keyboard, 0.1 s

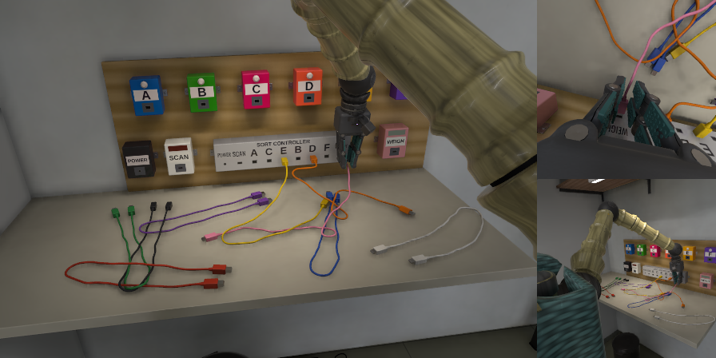R 205 428 984, -2 99 15, -99 0 -12, 16. Base. Camera 527, -1 44 90, 100 3 0

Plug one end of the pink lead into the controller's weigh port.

> a1 r1 x16
